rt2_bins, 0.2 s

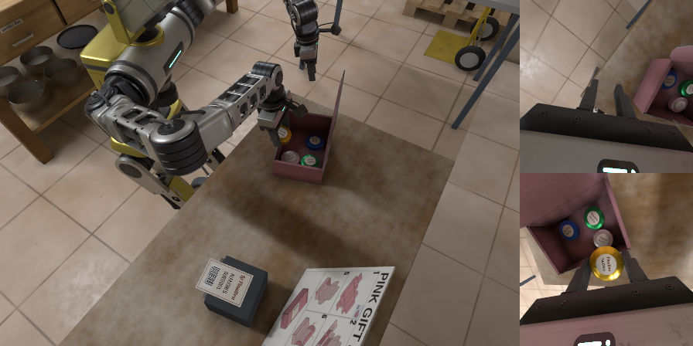R 426 -60 145, 18 7 -98, -15 -98 -10, 55. L 460 236 131, 21 0 -98, 13 -99 3, 30. Base. Camera 552 -661 846, -17 54 -82, 96 27 -2

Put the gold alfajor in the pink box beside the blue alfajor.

0 136 166 123 120 120 138 132 128 128 128 128 128 128 185 128 128 128
